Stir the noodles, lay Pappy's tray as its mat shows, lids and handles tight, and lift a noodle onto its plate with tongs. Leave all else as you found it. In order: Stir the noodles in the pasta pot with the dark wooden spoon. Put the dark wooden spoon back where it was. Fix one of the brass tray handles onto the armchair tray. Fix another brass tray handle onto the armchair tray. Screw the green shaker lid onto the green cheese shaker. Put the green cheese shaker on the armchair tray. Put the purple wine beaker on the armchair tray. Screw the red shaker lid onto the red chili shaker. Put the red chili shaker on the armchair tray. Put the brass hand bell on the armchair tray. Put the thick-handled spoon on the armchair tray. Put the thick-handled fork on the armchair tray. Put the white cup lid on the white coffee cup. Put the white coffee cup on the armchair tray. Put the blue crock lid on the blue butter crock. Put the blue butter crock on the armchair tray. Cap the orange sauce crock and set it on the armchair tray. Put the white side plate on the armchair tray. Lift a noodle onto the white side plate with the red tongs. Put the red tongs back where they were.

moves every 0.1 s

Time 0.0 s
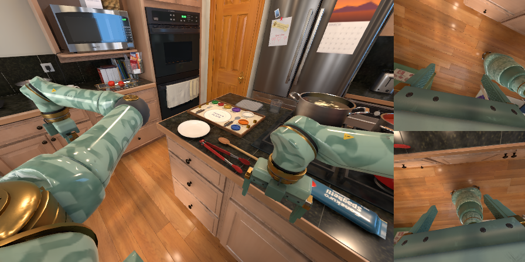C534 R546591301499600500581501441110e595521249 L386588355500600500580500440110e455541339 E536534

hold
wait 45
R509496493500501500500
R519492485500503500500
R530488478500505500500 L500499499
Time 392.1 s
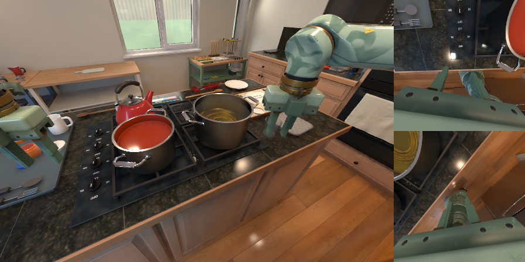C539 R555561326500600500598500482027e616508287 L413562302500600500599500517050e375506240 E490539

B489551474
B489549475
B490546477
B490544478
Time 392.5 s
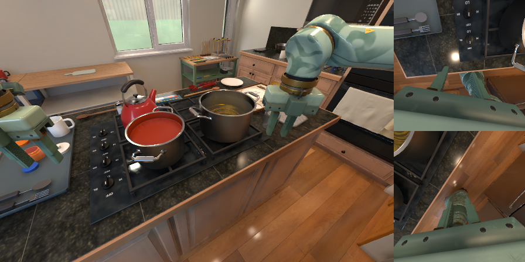C539 R555561326500600500598500482027e616508286 L413562302500600500599500517050e375506241 E490539

B491541479
B491538481
B492534483
B493529485
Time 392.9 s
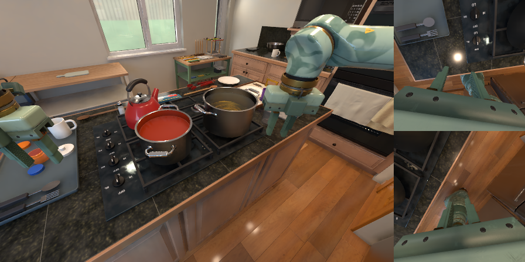C539 R555561326500600500598500482027e615508286 L413562302500600500599500517050e374506241 E490539

B494525487
B495520490
B497516492
B498511494
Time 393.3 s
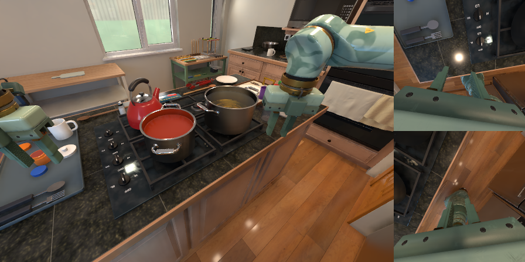C539 R555561326500600500598500482027e614508285 L413561302500600500599500517050e373506241 E490539

B498506497
B499503499
B498503498
B495506496
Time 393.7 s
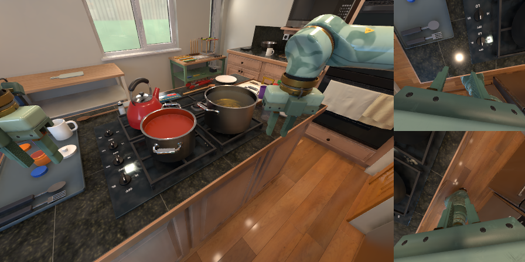C539 R555561326500600500598500482027e613508285 L413561301500600500599500517050e373506240 E490539

B492510493
B489513491
B486517489
B483520487
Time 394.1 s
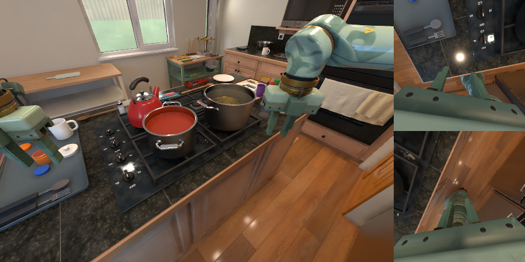C539 R555561326500600500598500482027e614508286 L413561301500600500599500517050e373506241 E490539

B481523485
B479526483
B477529481
B475531479
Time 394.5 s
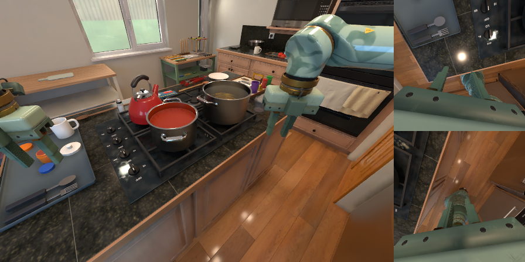C539 R555561326500600500598500482027e614508284 L413561301500600500599500517050e373506240 E490539

B473534478
B471536477
B469538476
B468539474
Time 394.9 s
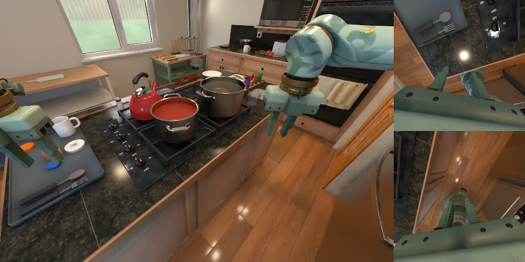C539 R555561326500600500598500482027e615508288 L413561302500600500599500517050e374506241 E490539

B468540473
B467542473
B466543473
B466543472
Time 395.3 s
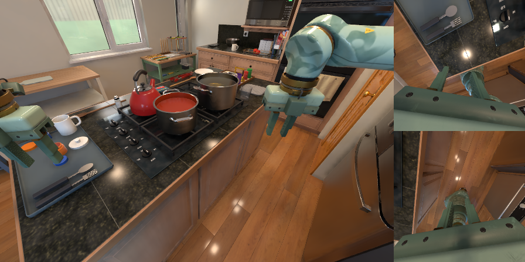C539 R555561326500600500598500482027e615508288 L413562302500600500599500517050e374506241 E490539

B466542472
B466542473
B467542473
B468541473
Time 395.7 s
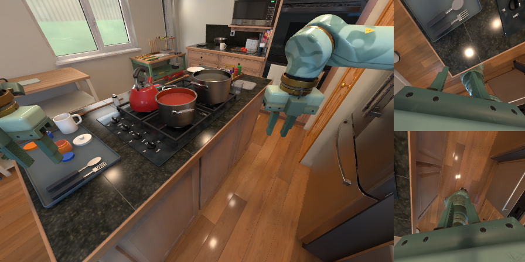C539 R555561326500600500598500482027e615508288 L413561302500600500599500517050e374506241 E490539

B468540474
B469538475
B471536476
B473534478
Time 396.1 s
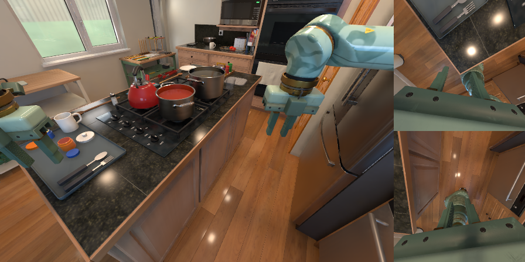C539 R555561326500600500598500482027e615508287 L413561302500600500599500517050e374506241 E490539

B474532480
B476530481
B478527482
B481524484
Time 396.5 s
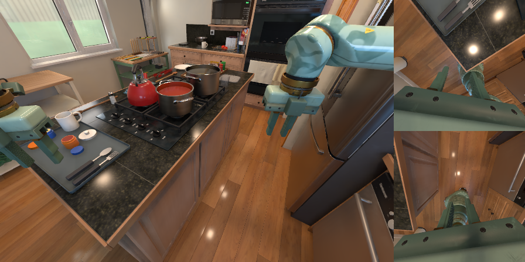C539 R555561326500600500598500482027e615508287 L413561302500600500599500517050e374506241 E490539

B484520487
B486517489
B488514491
B491511493
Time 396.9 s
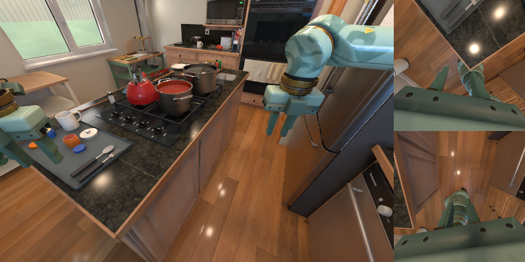C539 R555561326500600500598500482027e614508286 L413561302500600500599500517050e373506241 E490539

B494507495
hold
hold
hold
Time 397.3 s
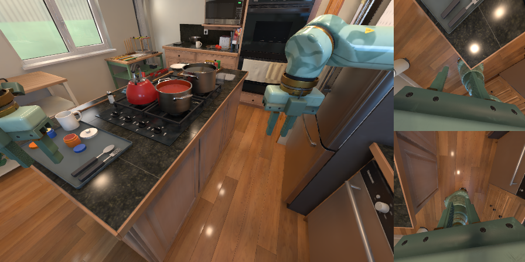C539 R555561326500600500598500482027e614508285 L413561302500600500599500517050e373506241 E490539

hold
hold
hold
B499505496
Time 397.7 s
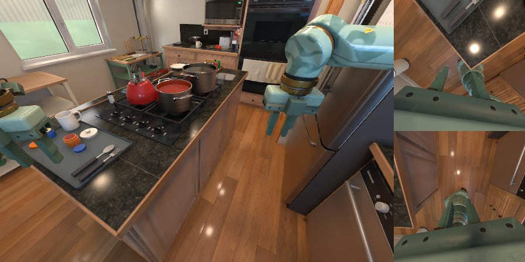C539 R555561326500600500598500482027e614508285 L413561302500600500599500517050e373506241 E490539

B497512490
B494519484
B492526479
B491533473
